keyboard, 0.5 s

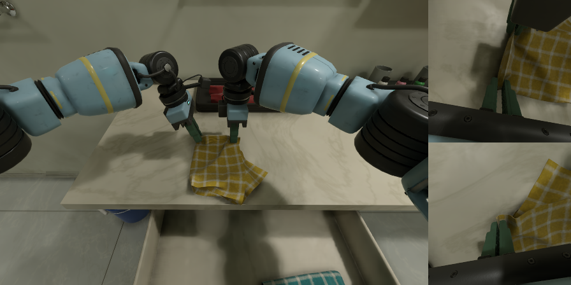R 57 369 391, 1 100 -10, -1 -10 -100, 3. L -48 368 395, 38 92 -9, 0 -10 -100, 10. Base. Head 0 45. Camera 1200, 0 71 71, 100 0 0

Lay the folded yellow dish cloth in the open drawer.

R> r23 s3 i3 L> a1 r23 s4 i3 x3
